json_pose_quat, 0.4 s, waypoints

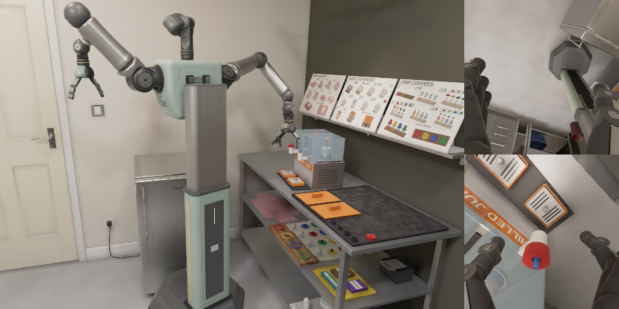R -22 -682 228, -4 -4 -100, 92 39 -5, 95, tips 0 -57 145, 23 102 130, 0 56 147, -23 98 133. L 392 399 564, 0 0 -100, 0 -100 0, 126, tips 0 76 145, 23 -74 147, 0 -74 147, -23 -74 147. Base. Camera -1396 827 728, 76 -59 -27, -61 -80 1
{"right": {"position": [-0.022, -0.682, 0.228], "rotation": [0.004, -0.551, -0.834, 0.029], "gripper": 0.095, "thumb": [0.000, -0.057, 0.145], "index": [0.023, 0.102, 0.130], "middle": [0.000, 0.056, 0.147], "ring": [-0.023, 0.098, 0.133]}, "left": {"position": [0.392, 0.399, 0.564], "rotation": [0.000, -1.000, 0.000, 0.001], "gripper": 0.126, "thumb": [0.000, 0.076, 0.145], "index": [0.023, -0.074, 0.147], "middle": [0.000, -0.074, 0.147], "ring": [-0.023, -0.074, 0.147]}, "base": [0.000, 0.000, 0.000]}

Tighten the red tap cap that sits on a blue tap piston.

{"right": {"position": [-0.024, -0.650, 0.226], "rotation": [0.004, -0.358, -0.934, 0.006], "gripper": 0.099, "thumb": [0.000, -0.059, 0.145], "index": [0.023, 0.103, 0.130], "middle": [0.000, 0.057, 0.147], "ring": [-0.023, 0.100, 0.131]}, "left": {"rotation": [0.000, -1.000, 0.000, 0.000]}}
